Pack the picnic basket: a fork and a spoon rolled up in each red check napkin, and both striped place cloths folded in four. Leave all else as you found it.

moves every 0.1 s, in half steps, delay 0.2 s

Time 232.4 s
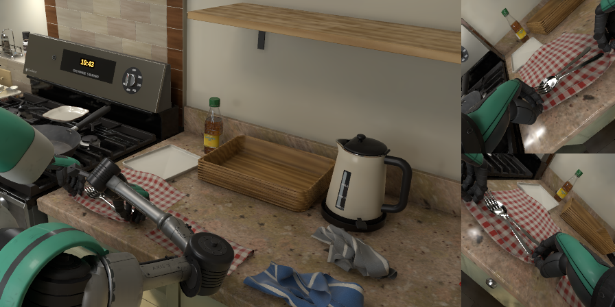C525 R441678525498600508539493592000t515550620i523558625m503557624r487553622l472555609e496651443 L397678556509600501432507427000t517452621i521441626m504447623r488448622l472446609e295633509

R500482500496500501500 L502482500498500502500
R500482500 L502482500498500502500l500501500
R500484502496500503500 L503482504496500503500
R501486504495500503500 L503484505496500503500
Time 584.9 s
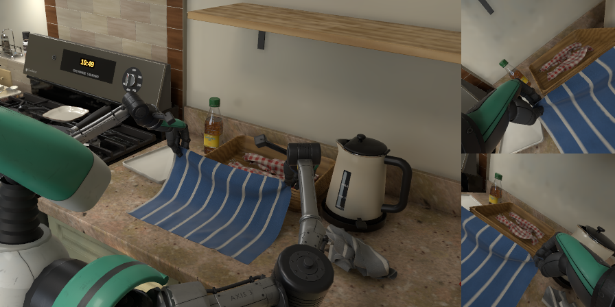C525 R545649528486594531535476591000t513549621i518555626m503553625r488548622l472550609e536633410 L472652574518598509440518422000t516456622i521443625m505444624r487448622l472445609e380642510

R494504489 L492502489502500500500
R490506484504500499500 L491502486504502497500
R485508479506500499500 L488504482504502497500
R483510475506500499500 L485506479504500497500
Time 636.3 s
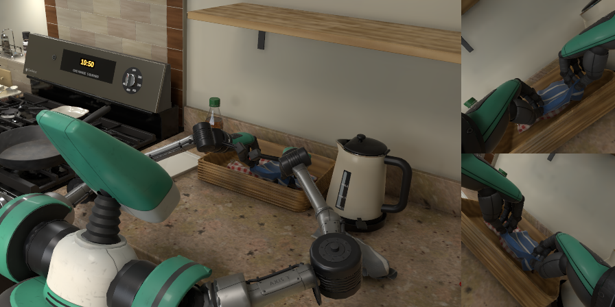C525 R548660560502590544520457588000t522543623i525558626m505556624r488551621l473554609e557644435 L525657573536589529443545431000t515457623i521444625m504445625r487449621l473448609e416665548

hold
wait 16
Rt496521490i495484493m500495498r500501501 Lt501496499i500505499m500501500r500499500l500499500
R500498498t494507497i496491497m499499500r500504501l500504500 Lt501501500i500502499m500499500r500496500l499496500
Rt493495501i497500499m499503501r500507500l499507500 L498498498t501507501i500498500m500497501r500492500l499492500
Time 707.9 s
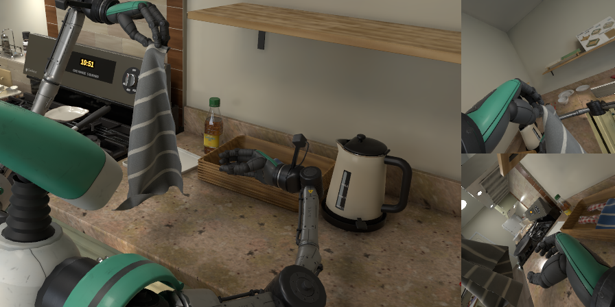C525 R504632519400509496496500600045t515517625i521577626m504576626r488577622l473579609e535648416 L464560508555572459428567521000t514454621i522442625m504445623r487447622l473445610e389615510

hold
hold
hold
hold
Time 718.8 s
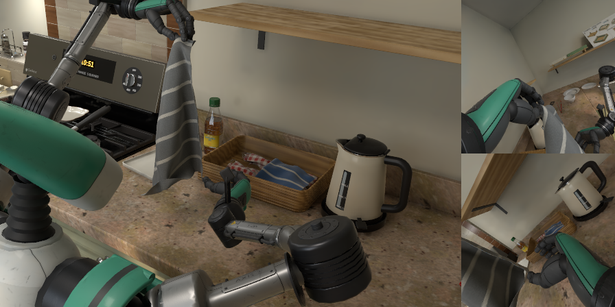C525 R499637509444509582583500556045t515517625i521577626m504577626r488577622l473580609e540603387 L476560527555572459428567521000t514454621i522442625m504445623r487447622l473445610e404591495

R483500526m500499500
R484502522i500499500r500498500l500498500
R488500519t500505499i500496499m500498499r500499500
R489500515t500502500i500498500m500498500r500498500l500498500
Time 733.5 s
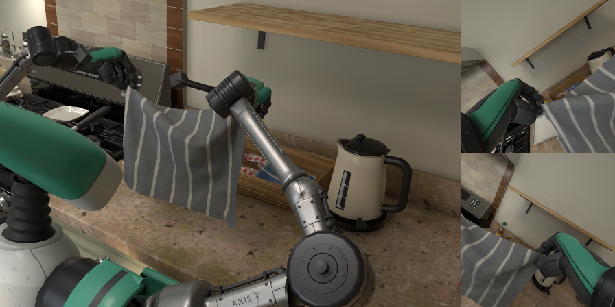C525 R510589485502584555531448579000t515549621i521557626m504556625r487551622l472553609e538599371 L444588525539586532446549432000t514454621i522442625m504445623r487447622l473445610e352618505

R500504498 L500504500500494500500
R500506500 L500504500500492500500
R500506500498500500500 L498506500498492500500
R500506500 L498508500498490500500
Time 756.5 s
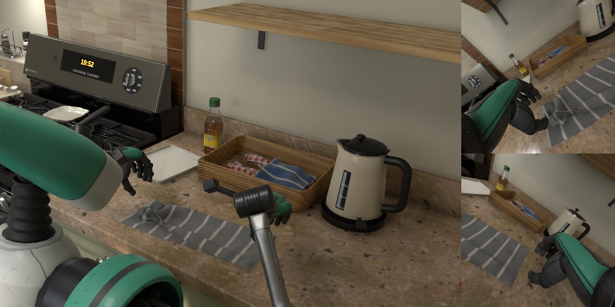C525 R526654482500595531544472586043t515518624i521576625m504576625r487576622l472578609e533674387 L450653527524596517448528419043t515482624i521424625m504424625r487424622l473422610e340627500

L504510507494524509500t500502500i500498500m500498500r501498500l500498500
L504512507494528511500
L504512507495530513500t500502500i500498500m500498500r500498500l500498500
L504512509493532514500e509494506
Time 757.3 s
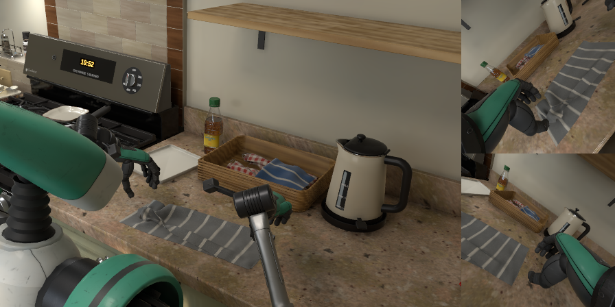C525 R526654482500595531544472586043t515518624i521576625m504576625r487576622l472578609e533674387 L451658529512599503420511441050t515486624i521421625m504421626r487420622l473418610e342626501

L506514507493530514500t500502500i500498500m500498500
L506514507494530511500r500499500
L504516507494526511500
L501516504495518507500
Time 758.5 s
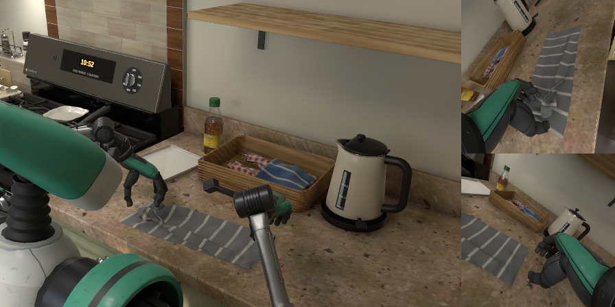C525 R526654482500595531544472586043t515518624i521576625m504576625r487576622l472578609e533674387 L451670531494600493404493474056t515489624i521418625m504418625r487417622l473416610e350628506

L489506498
L489502496
L487502495
L487502497
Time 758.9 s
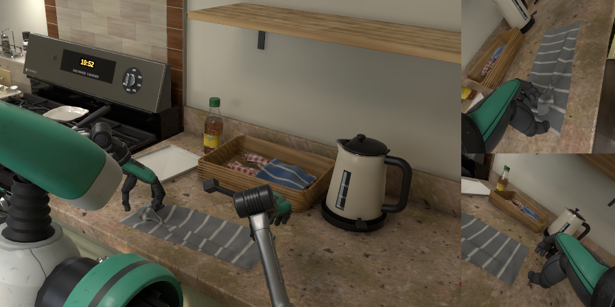C525 R526654482500595531544472586043t515518624i521576625m504576625r487576622l472578609e533674387 L449672531495600493404493474056t515489624i521418625m504418625r487417622l473416610e348630505

L487500497
L487500497
L487500497
L487502497
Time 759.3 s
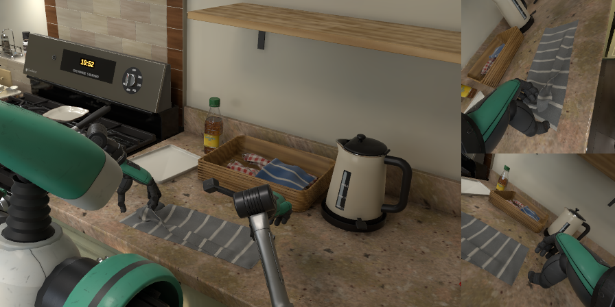C525 R526654482500595531544472586043t515518624i521576625m504576625r487576622l472578609e533674387 L447673530495600493404493474056t515489624i521418625m504418625r487417622l473416610e345630504

L487502495
hold
hold
L500498500
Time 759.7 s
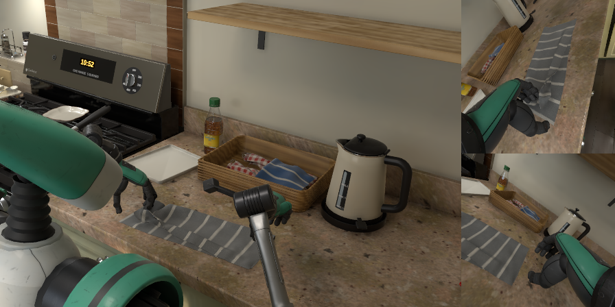C525 R526654482500595531544472586043t515518624i521576625m504576625r487576622l472578609e533674387 L444673529495600493404493474056t515489624i521418625m504418625r487417622l473416610e343630502

hold
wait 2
L496500499
L489502496
L487504495
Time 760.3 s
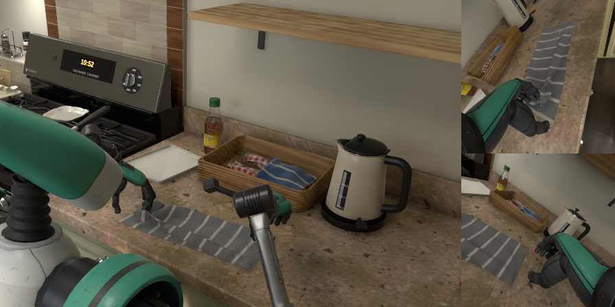C525 R526654482500595531544472586043t515518624i521576625m504576625r487576622l472578609e533674387 L444673529495600493404493474056t515489624i521418625m504418625r487417622l473416610e342630502

L487504497
L487504497
L487504497
L487504497
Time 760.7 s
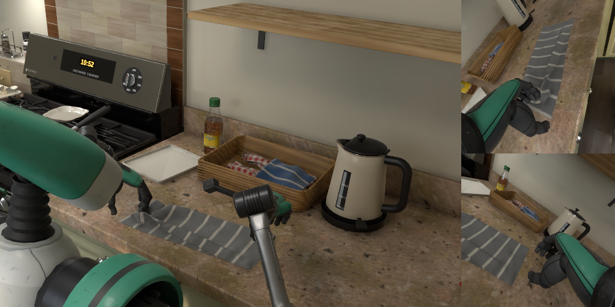C525 R526654482500595531544472586043t515518624i521576625m504576625r487576622l472578609e533674387 L441674529495600493404493474056t515489624i521418625m504418625r487417622l473416610e340631500

L487504497
L487504495
L487502495
L487502497
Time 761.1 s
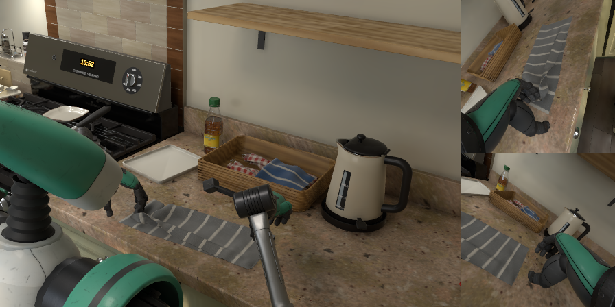C525 R526654482500595531544472586043t515518624i521576625m504576625r487576622l472578609e533674387 L438675528495600493404493474056t515489624i521418625m504418625r487417622l473416610e338631499

L487502497
L487502497
L487502497
L487502495
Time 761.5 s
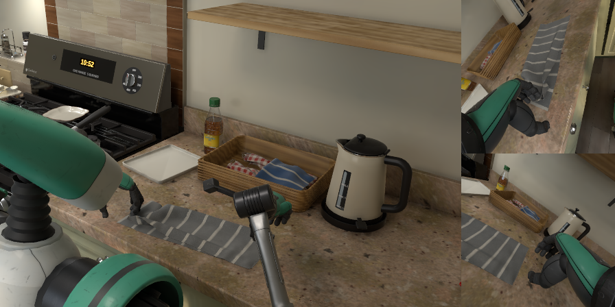C525 R526654482500595531544472586043t515518624i521576625m504576625r487576622l472578609e533674387 L435676527495600493404493474056t515489624i521418625m504418625r487417622l473416610e335631497

L487500495
L487500497
L487502497
L487500497
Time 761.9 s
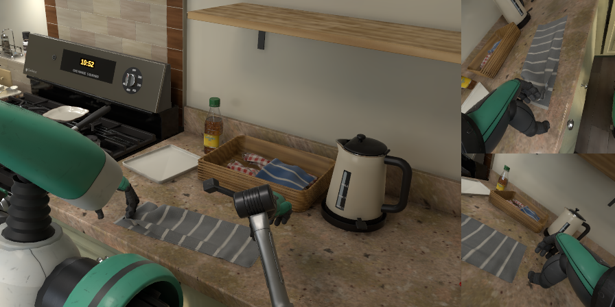C525 R526654482500595531544472586043t515518624i521576625m504576625r487576622l472578609e533674387 L433676526495600493404493474056t515489624i521418625m504418625r487417622l473416610e333632495

L485498497
L485494497
L485492495
L487486495
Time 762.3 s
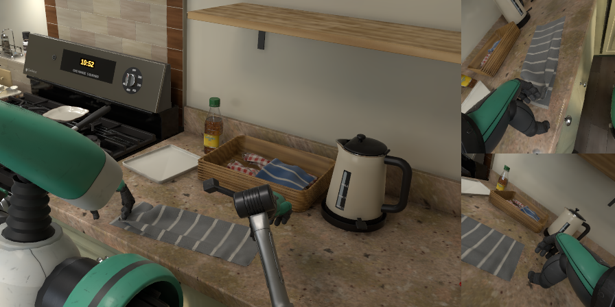C525 R526654482500595531544472586043t515518624i521576625m504576625r487576622l472578609e533674387 L430676526495600493404493474056t515489624i521418625m504418625r487417622l473416610e331632493

L489482496500498500500
L496476499502490498500
L502470502503482495500
L513464501504476491500
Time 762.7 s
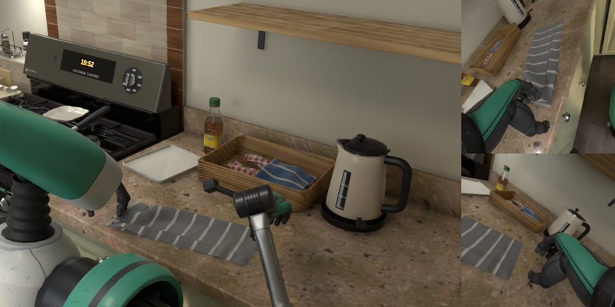C525 R526654482500595531544472586043t515518624i521576625m504576625r487576622l472578609e533674387 L427673525495600493404493473056t515489624i521418625m504418625r487417622l473416610e328632491

L519460502506472491500
L523458503506468491500
L523460503506468489500
L523460503506470489500
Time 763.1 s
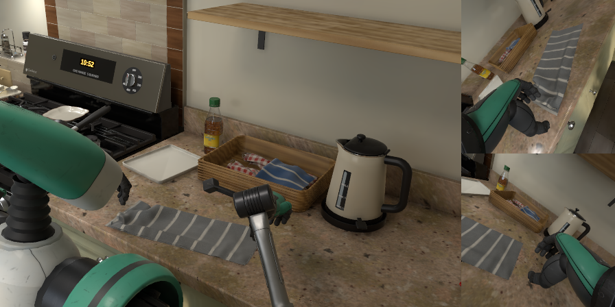C525 R526654482500595531544472586043t515518624i521576625m504576625r487576622l472578609e533674387 L430665526502600497411501455056t515489624i521418625m504418625r487417622l473416610e327631490

L521462504506472491500
L515472503505478493500
L511482502501486496500
L504492499500492498500
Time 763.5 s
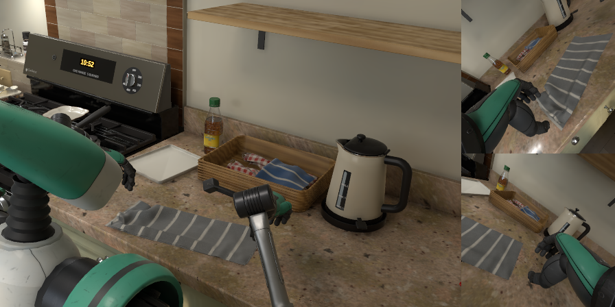C525 R526654482500595531544472586043t515518624i521576625m504576625r487576622l472578609e533674387 L435657526510599502423509437056t515489624i521418625m504418625r487417622l473416610e329630492

hold
hold
hold
R494500501498502500500t500499500i500501500r500501500l501501500 L507498503500504500500
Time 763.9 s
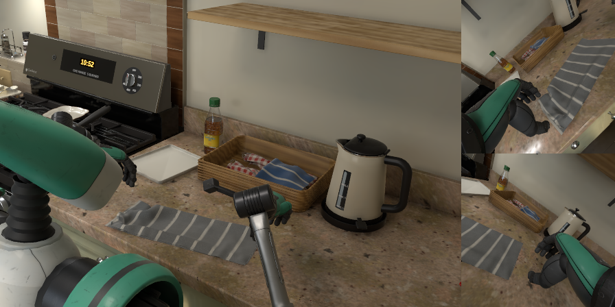C525 R526654482500595531544472586043t515518624i521576625m504576625r487576622l472578609e533674387 L436656527512599503426510433056t515489624i521418625m504418625r487417622l473416610e330629492

R486500503498506500500 L513498505500508500500i500501500m500501500
R473498508496514503500e505488524 L525498511498514500500e520488516
R459498508495520505500m500501500e511474532 L536498517498520500500t500499500r500501500l500501500
R447498511495524505500e513462544 L548496523498526500500
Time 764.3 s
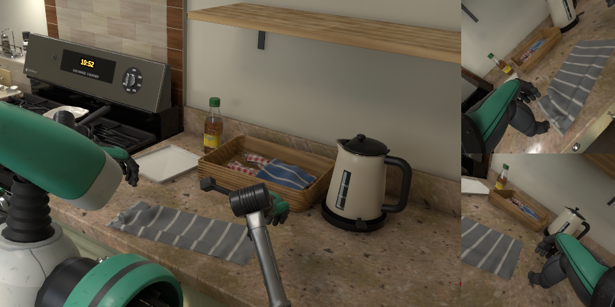C525 R523654483501596529548474584044t515517624i521577625m504576625r487577621l473579609e534673390 L439656528511599501422510438055t515489624i521418625m504418626r487417622l473416610e332628494

R441500512493528506500t500499500i500501500r500501500l500501500e511456555 L556498525496532501500
R438500515493530506500e504452567 L561496526496534499500t500495500i500503500m500502500r500501500
R438498515493530506500m500501500e496450572 L561496526498532498500t500498500i500502500r500502500
R435498513491530506500e496436572 L559496527498532498500t500496500i500502500l500501500
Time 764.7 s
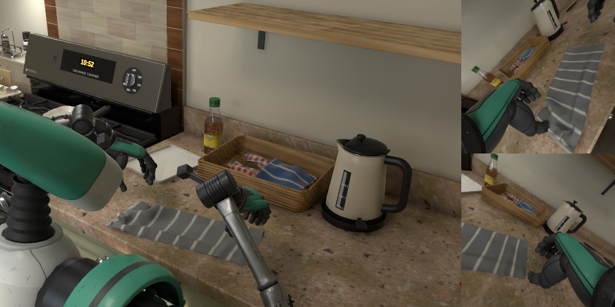C525 R513654485502597525563479575045t515517624i521577625m504577625r487578621l473580609e536666398 L449655532510599497412508453054t515488624i521419625m504418626r488418622l473417610e340627500

R435498513491530508500t501499500e506396560 L561496526496532499500t500499500
R437500513491530508500e508364549 L561496526496532499500t500501500m500501500l499501500
R441500512493532507500t500499500i500501500r500501500l500501500e492362549 L558496525498532498500t500500501r500501500
R444502514493532507500e474382550 L555500521498534498500t500501500l500501500
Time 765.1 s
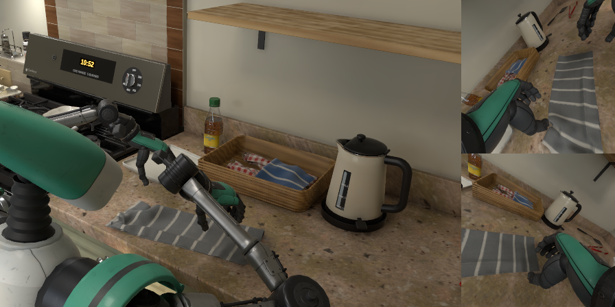C525 R499654488502598520579486560046t515516624i521577625m503578625r487578621l473580609e536651412 L462654537509599491403507476049t515484624i521421625m504420626r488420622l473418610e354626507

R448504517493532506500e461402549 L551502518498534500500
R455510519495532505500e453428549 L542512508500532500500
R464516524498532502500e452450545 L536516497500532498500
R473522526500532502500e450466543 L528524486500532500500
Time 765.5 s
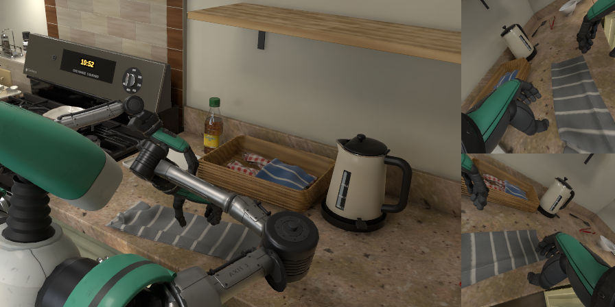C525 R487655492502599515591492540047t515516624i521578625m503578625r487579621l473581609e532625423 L473654541506599487400506501049t515485624i521421625m504421626r488421622l473419610e372626512

R477524529500532502500e451472539 L523526483500532500500
R477526529500532502500e449482539 L520528479500534500500t500499500
R477528529500534500500e447492540 L520528479500534502500
R477528529500534500500e445496538 L521528481500532502500
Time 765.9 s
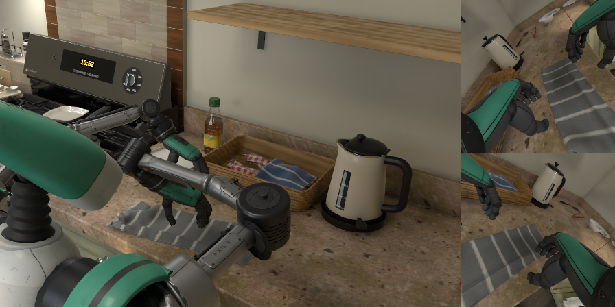C525 R481660497504599513598494517047t515516624i521578625m503578625r487579621l473581609e521617432 L479660538503599486403506524050t515485624i521421625m504421626r488421622l473419610e383629513

R477528529500532502500e446496534 L519528482500532500500
R479524527502528502500e450494527 L517524482500530500500
R484520522502524500500e458504523 L515520485500524500500
R489512515500518500500e469506517 L512514487500518502500
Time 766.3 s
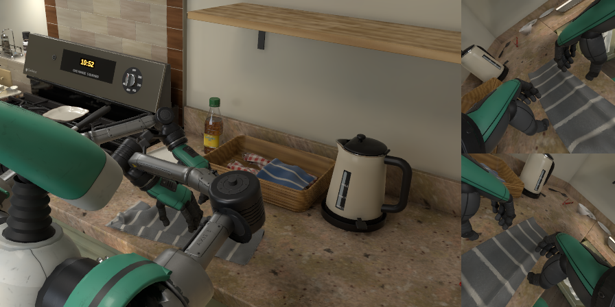C525 R476666504506599512600495492047t515516624i521578625m503578625r487579621l473581609e510615440 L483666534499599486412506547049t515485624i521421625m504421626r488421622l473419610e393632512

R492510510500510500500e482508510 L507510493500510502500
Re493502504 L503504495502504500500
hold
R500500498500500502500 L500500500500500500500
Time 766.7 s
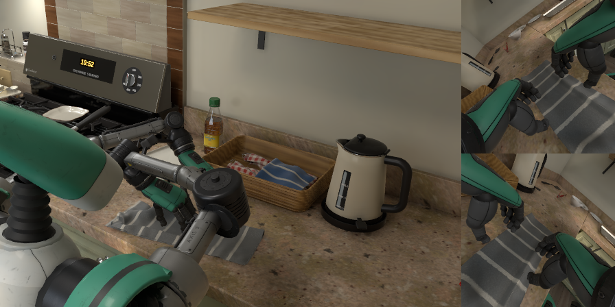C525 R474669507508599511598495481047t515516624i521578625m503578625r487579621l473581609e502616444 L485669532496599486418505557049t515485624i521421625m504421626r488421622l473419610e400633510

L500498500
hold
hold
R500502500 L500502500
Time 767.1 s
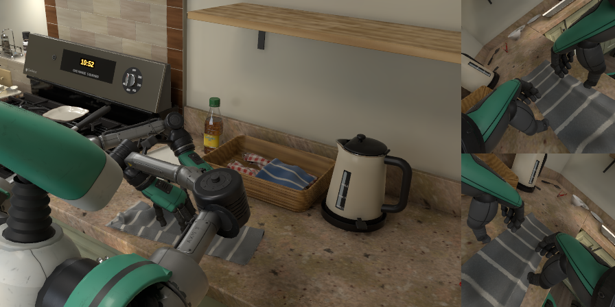C525 R474669507507599512598495481047t515516624i521578625m503578625r487579621l473581609e502616444 L485669532497599487418505557049t515485624i521421625m504421626r488421622l473419610e400633510

R498506500 L498506500
R498512500 L498512498
R498516500 L498516498
R498520500 L497518496
R498520498 L497518496500500502500
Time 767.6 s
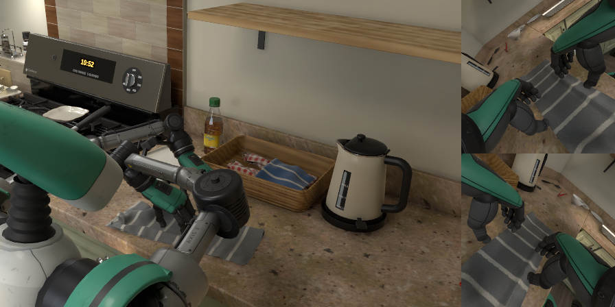C525 R474671507507599512598495481047t515516624i521578625m503578625r487579621l473581609e502617444 L485670532497599486418505557049t515485624i521421625m504421626r488421622l473419610e399634510

R498518498 L498518498
R500514500 L498516498
R500512500 L498512498
R500510500 L500510500
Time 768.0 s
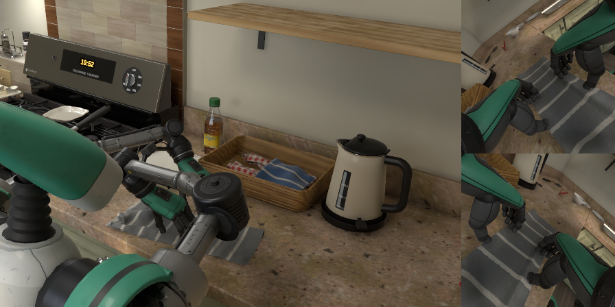C525 R474675507507599512598495481047t515516624i521578625m503578625r487579621l473581609e502619445 L484674531496599487418504557049t515485624i521421625m504421626r488421622l473419610e399636510

R500508498 L500508500
R500508498 L500508498
R500508500 L500508498
R498508500 L500508500
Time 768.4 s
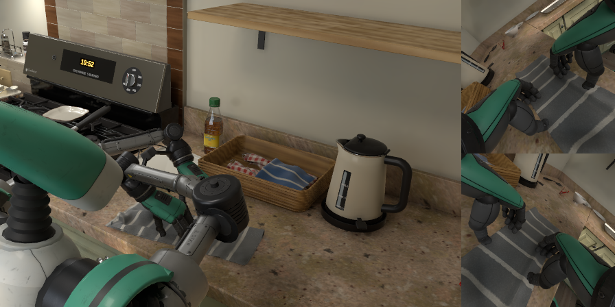C525 R474677507507599512598495481047t515516624i521578625m503578625r487579621l473581609e502620445 L484677531496599487418504557049t515485624i521421625m504421626r488421622l473419610e398637510

R500510500 L500508500
L500510500
Rm501501500 Lm500501500
Lt501500500
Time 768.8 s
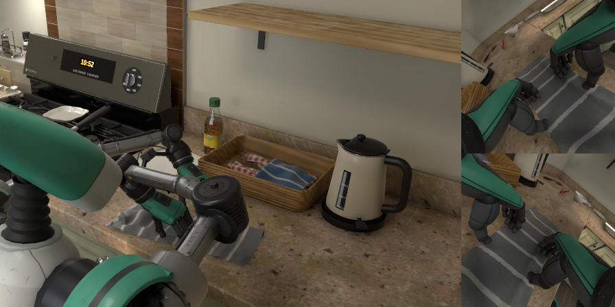C525 R473678507507599512598496481046t515516624i521578625m503578625r487579621l473581609e502621445 L484678531496599487418504557049t515485624i521421625m504421625r488421622l473419610e398637510

Rt500498500
Rt500498501
Rt500499500r500498500l500498500 Lr500502500
R500510502t500504500i500498500m500499500r500494500l500494500 Lt501495500i500503500m500502500r500506500l500506500
Rt500509499i500495500m500498500 L500510502498500498500t501489499i500506499m500503499
Rt501517498i500492499m500496499 Lt501482498i500509499m500505499
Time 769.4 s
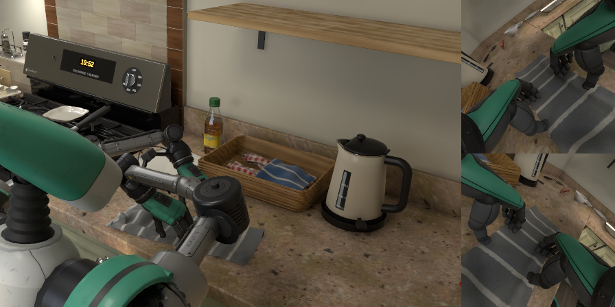C525 R474678507506599512598496481047t516516624i521578625m504578625r487578621l473580609e502621445 L484678531496599487418504557049t515485624i521421625m504422625r488422622l473419610e398637510

Rt501524495i500488498m500493499r500498500l500498500 Lt501480497i500510499m500506499r500503500l500503500
Rt501521495i500489498m500492499r500497500l500497500 Lt501485497i499508499m500507499r500504500l500504500
R500508500500500498500t500509498m500493500r500495500l500495500 L500508500t500494499m500506500r500506500l500506500
R498506500t499498502i500498501r500494500l500494500 L498506500500500500500t500501501i500502500r500506500l500506500
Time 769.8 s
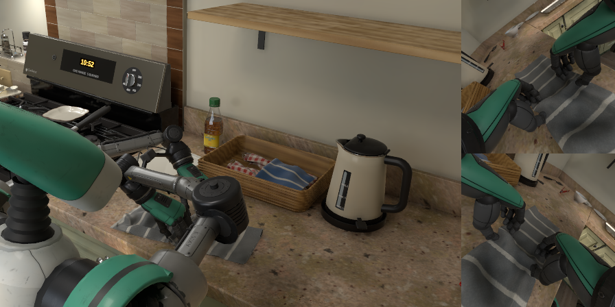C525 R474679507507599512598496481020t516536621i521567624m505574624r487572621l473574609e502621445 L485678531497599486418505557022t516467622i521432624m504427624r488428622l473426610e398638510

Rt499493503i500501501r500495500l500494500 Lt499505502i500500501r500505500l500505500
Rt499493502i500502501m499498501r500495500l500495500 Lt499506502i500499501m500501501r500504500l500504500
Rt499494502 Lm500501501
Rt500493502i500502501m500500502r500500501l500501500 Lt499507501i500498500m500500501r500499500l499499500
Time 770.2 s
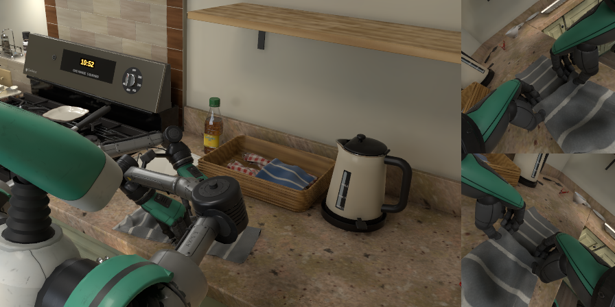C525 R474679507508599512598494481014t516537622i521564624m505568623r487566621l473567609e502621445 L485678531497599486418506557017t516465622i521434625m504432624r488435622l473432610e398638511

Rt500490502i500505501m500503502r500506500l500506500 Lt499509501i501496500m500497501r500494500l499495500
Rt499488502i500507501m500505501r500508500l500509500 Lt499511502i501495501m500496501r500492500l500492500
Rt499488501r500508500 Lt499510502i500496501m500495501r500493500
Rt499488501m500505501r500504500 Lt499510502
